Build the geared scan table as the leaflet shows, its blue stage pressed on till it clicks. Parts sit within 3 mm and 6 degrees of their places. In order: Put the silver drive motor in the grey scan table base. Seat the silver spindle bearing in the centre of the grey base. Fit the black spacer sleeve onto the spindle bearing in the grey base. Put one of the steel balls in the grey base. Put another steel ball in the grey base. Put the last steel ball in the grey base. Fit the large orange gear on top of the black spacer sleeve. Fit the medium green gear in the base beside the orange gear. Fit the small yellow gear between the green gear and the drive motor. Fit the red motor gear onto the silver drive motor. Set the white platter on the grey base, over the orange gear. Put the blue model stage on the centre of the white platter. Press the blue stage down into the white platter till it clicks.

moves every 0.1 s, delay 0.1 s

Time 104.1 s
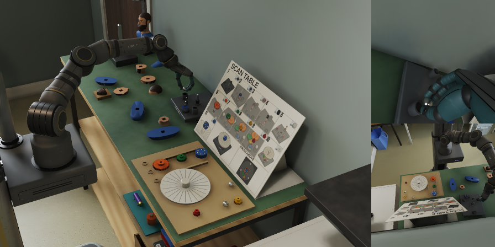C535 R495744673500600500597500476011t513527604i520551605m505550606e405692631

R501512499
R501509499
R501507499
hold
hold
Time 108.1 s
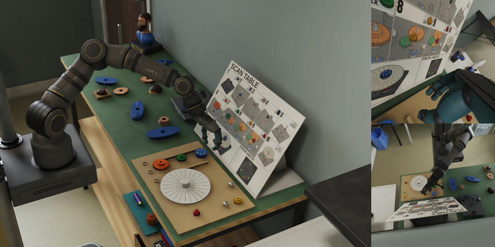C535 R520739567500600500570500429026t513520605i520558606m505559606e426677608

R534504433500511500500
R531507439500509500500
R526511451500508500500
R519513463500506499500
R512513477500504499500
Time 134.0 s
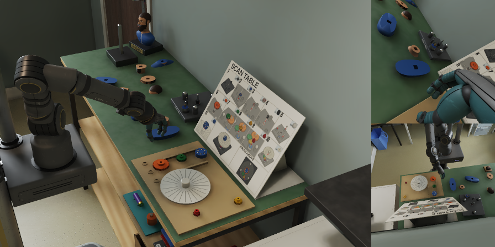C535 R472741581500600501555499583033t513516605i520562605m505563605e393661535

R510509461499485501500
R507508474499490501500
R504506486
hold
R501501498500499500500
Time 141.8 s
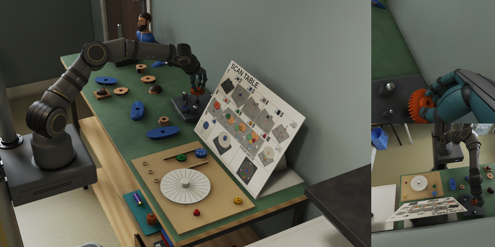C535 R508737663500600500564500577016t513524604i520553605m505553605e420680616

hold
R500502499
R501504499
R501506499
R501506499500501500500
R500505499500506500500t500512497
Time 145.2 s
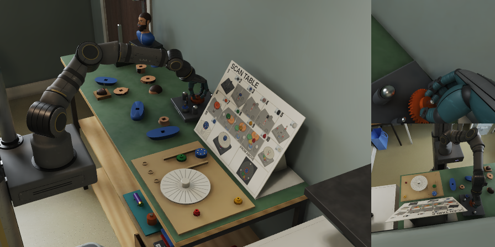C535 R508747663500600500590500544017t512523604i520553605m505553605e413685624

Rt500499500i500501500m500501500
Rt500498500i500502500m500502500
Rt500498500i500502500m500502500
Rt500495500i500505500m500506500
Rm500506500
Ri499504500
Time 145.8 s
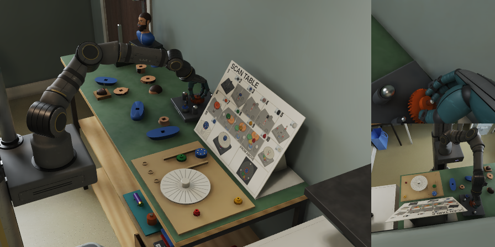C535 R508747663500600500590500544028t512518604i521558605m505559605e413685624

Rt501499500
R500498499m501500500
R500492499e498500502
R500484498
R499474491t500501500
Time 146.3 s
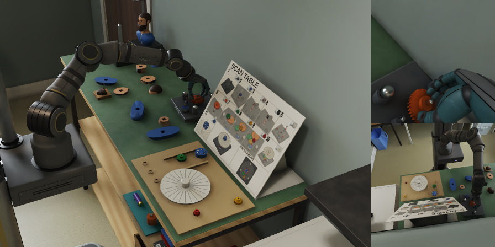C535 R508745663500600500590500544030t513517604i520560605m506561605e412685624

R497467480
R494467461
R491471444
R488479431e482460474
R486487424e484461470
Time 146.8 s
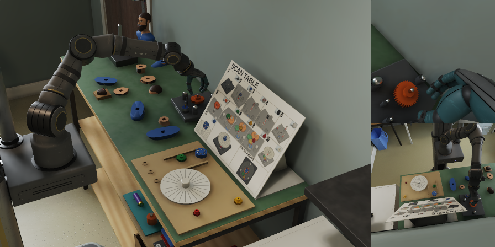C535 R506735651500600500590500544030t513518604i520560605m506561605e409677621

R485494421e486464467
R485498421e489466464
R485500420e492470462
R485501420e494473461
R485502420e496477461
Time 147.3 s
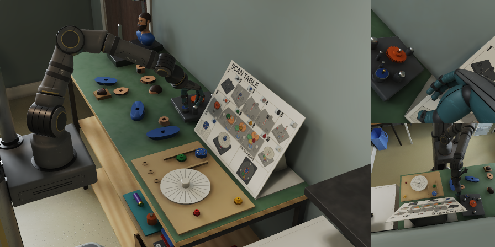C535 R500732619500600501590499544030t513518604i520560605m506561605e404661605

R485504421e498480462
R486508422e501485465
R486513424e504489469
R487518431e509495476
R489522440
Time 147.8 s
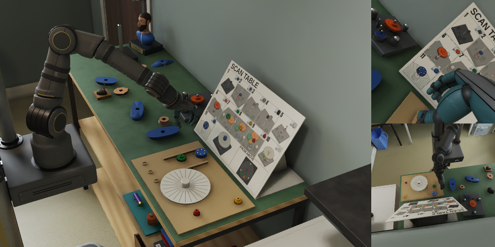C535 R495735592500600500590500544030t513518604i520560605m506561605e404655593

R492524456
R495523471
R497517485
R499510493
hold
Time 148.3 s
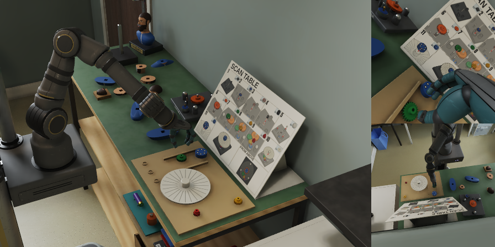C535 R493743577500600500590500544030t513518604i520560605m506561605e409656589

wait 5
R501500501
hold
hold
R500507501t500504500i500496500m500496500
R500514501i500499500m500498500
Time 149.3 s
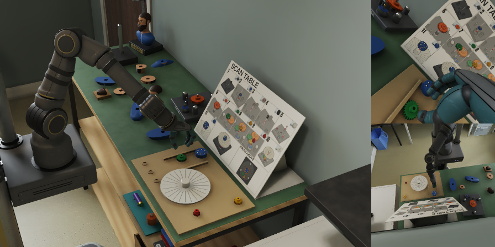C535 R493744577500600500590500544029t513518604i520560605m506560605e409656589

R499524501t500501500i500499500m500498500
R500528501t500501500m500499500
R500527500t500506499i500497500m500496499
R500522500t500501500i500501500m500499500
Rt500505499i500498499m500497499
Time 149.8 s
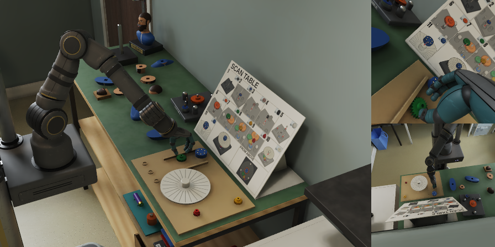C535 R492752578500600500590500544020t513524604i520557605m506556605e415659591

R500507500t500498500i500499500m500500501
Rt500502500m500499500
Rt500507499i500497500m500497499
Rt500498500i500499500m500501500
Rm500502501
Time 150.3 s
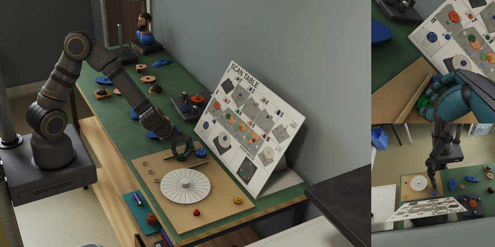C535 R492755578500600500590500544017t513525604i520556605m506554604e416659591

Rt500497501i500499501m500499501
Ri500497500m500497501
Rt500499500i500495500m500497501
Rt500499500i500495500m500496501
Ri501500500m500496501
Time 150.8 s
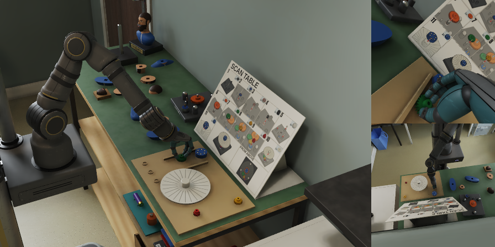C535 R492755578500600500590500544016t513523605i520553605m505551605e416659591

Ri500501500m500496501
Rt500502500i500498500m500501500
Rt500507499i499495499m500499499
Rt501511497i499493498m500498498
Rt501507498i499496499m500498499
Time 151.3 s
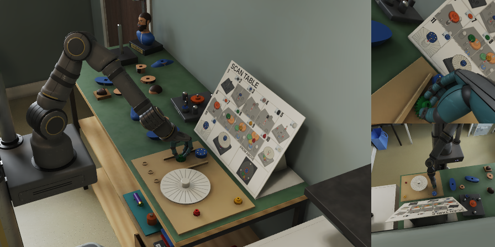C535 R492755578500600500590500544013t513523605i520550606m505548605e416659591

hold
Rt501507498
Rt501508498i499495498m500498499
Rt501509498i499494498m499496499
Ri499493498
Rt501509498
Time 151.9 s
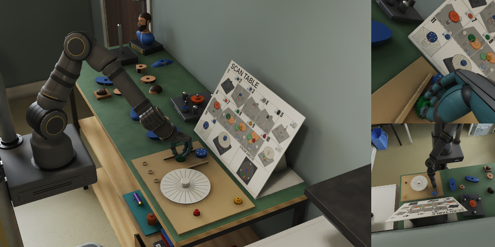C535 R492755578500600500590500544010t513526604i520550606m505546605e416660591

Rt501509498
R500500500
R500494500
R501487502
R501477509500498500500
R502470520500497500500t499505499i500498500m500495498e480490500
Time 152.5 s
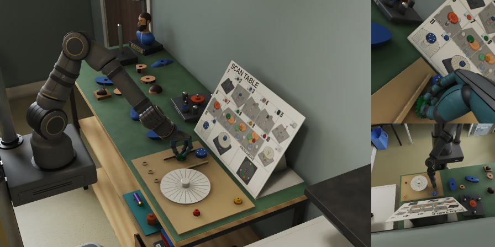C535 R492752578500600500590500544006t514527604i519546605m505547605e414658590

R502468537500495500500e477490503
R504469552500494500500e477493507
R504474564500493500500t499506498i500499499e480496511
R504480571500492500500e485500516
R504486575500492500500
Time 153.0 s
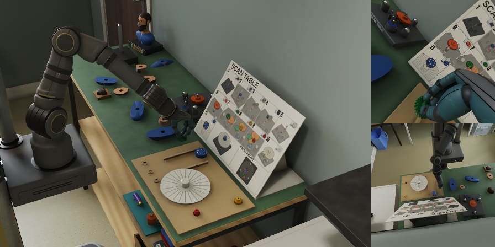C535 R493741597500600500586500551007t513527604i520546605m505546605e406656593

R504491577500492500500
R505495577500492500500
R505497577501492500500
R505499577501492500500e502518531
R504500577501492500500e503521533
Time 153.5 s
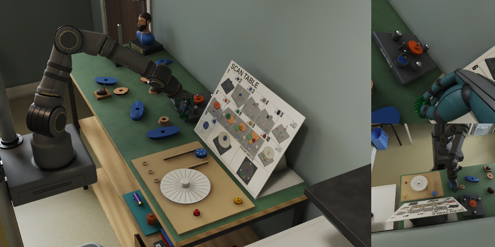C535 R495739626500600500580501560007t513527604i520546605m505546605e405660603

R504500577500492500500
R504500576500493499500t498506499
R504502570501493499500t498507498
R503504562501494500500t498508498i499498500m500494497
R503506547501495500500t499509497
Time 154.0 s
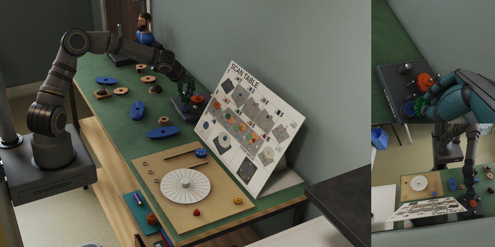C535 R496739654500600500574500567007t513527604i520546605m505546605e407669615

R502507534501496500500
R501506520
Rt499506498i500499499m500495497
hold
hold
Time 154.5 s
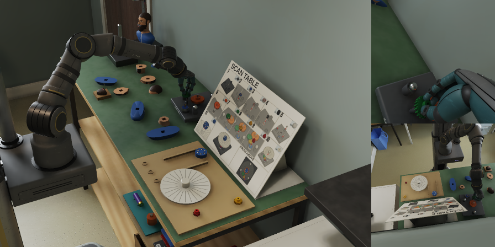C535 R497741663500600500572500570007t512527604i520546605m505547605e409673618

Rm500495498
hold
hold
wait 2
R501499498
hold
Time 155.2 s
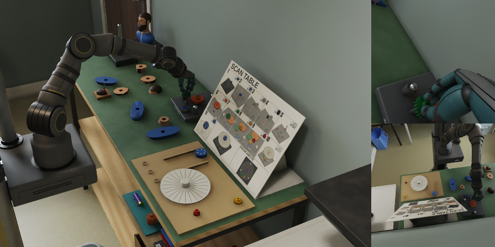C535 R497741663500600500572500570007t512527604i520546605m506547605e409673618

hold
hold
hold
R500502500i500500501
R500504500
R500506500
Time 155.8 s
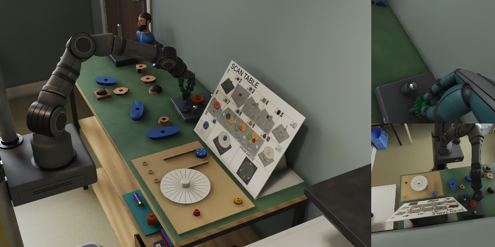C535 R497741663500600500572500570007t512527604i520547605m506547605e409673618

R500506499500499500500
R500505499500494500500
R500503499500488500500
R500502500500484500500e511502495
R500502499500481500500
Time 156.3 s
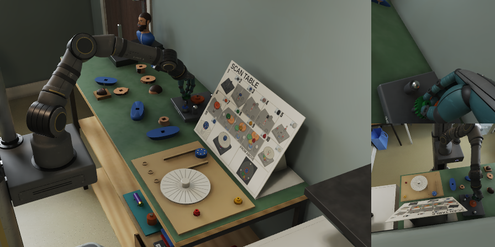C535 R497743663500600500568500573007t512527604i520547606m506547605e410674617

R500503499500481500500
R500503499500480500500i500498499m499494497
R500504499500480500500t500507498m499493496
R500504499500481500500t500508498i499498499
R500504499500486500500t500509498m500492496
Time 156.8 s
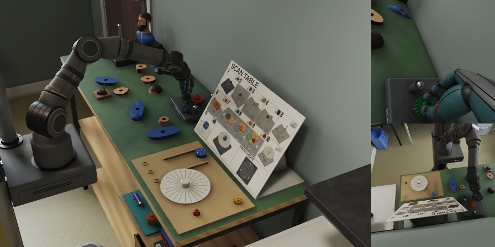C535 R497744663500600500548500588007t512527604i520546605m505547605e415675615

R500501499
Rt499506499i500500499m500494498
Rm500495498
Rm499494497
hold
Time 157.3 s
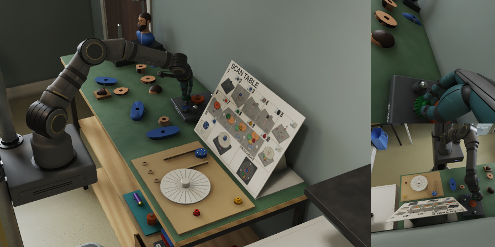C535 R497745663500600500537500593007t512527604i520547604m506547605e418676614

R500500499
R500503499
R500506499
R500507499
hold
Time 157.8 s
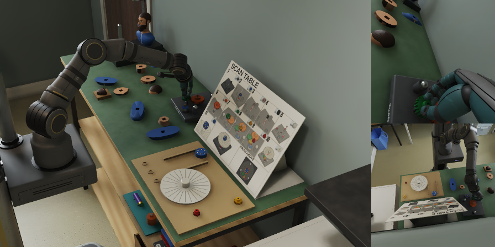C535 R497746663500600500537500593007t512527605i520547604m505547605e418676614

hold
hold
hold
Rt500503499m500497499
Rt500499500m500499500
Ri500501500m500501500
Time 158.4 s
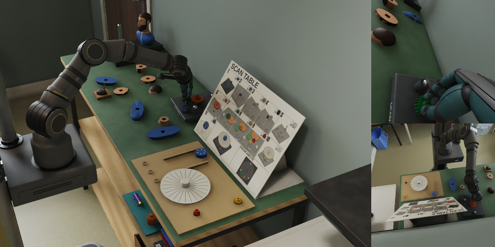C535 R497747663500600500537500593008t512526605i520547604m505547605e419676614

Rt500498500i500502500m500502500
Rt500498500i500503500m500503500
Rt500497500i500503500m500503500
Ri500503500m500504500
hold
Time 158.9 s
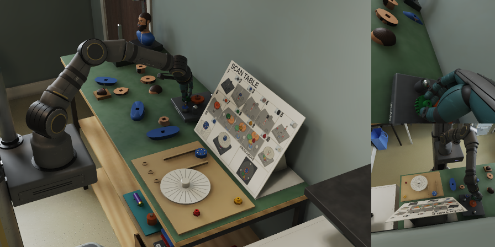C535 R496747663500600500537500593015t512523605i520550604m505551605e419676614

Rm500501500
Ri500501500
R501497500
R501492500i500501500m500502500
R501485500i500502501
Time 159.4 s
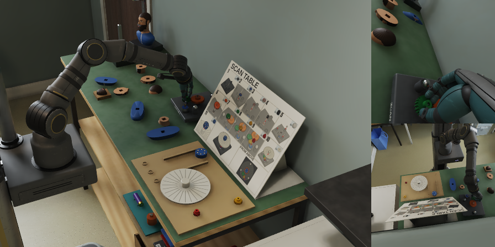C535 R497746663500600500537500593017t512523605i520552604m505553605e419676614

R500479499t500501500i500502501
R500480499i500502501m500501500
R500486499
hold
hold
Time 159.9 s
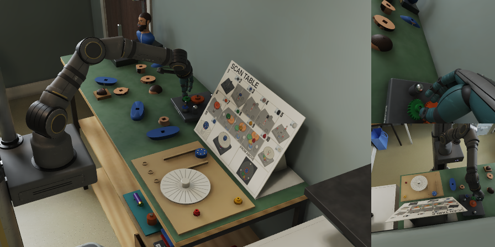C535 R496740663500600500537500593018t512523605i520555606m505555605e418674613

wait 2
Ri500501500
Rt500496501i500506501m500498498
Rt500486502i498516502m499487488
Rt500475500i497526500m500481472
Rt501472498i496527497m501486464
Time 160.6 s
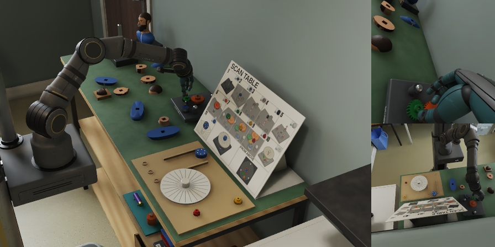C535 R497740663500600500537500593033t512511606i518571608m504541591e418674613

Rt501479497i495518496m501495475
Rm500499488
Rm500500496
Ri499501500m500501496
hold
